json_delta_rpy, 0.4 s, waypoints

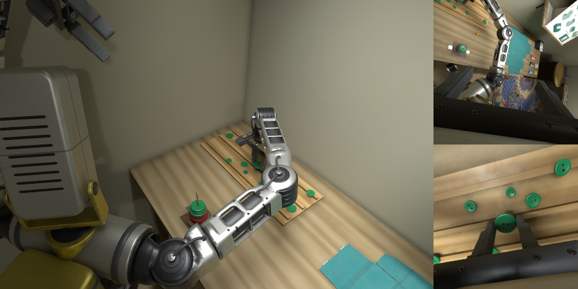R 565 -318 48, 0 0 -100, 61 79 0, 37. L 226 -44 581, 1 -71 -70, -54 -60 59, 110. Base. Camera -181 -378 754, 73 22 -64, 29 -96 0

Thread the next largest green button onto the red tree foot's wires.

{"right": {"position": {"x": -56.7, "y": 30.6, "z": 50.7}, "rotation": {"roll": -0.2, "pitch": 0.2, "yaw": -0.2}, "grip": 0.28}, "left": {"position": {"x": -0.3, "y": 0.7, "z": 0.1}, "rotation": {"roll": 0.2, "pitch": -0.2, "yaw": 0.4}}, "base": {"forward": 0.6, "left": 0.3, "turn_left": 0.0}}
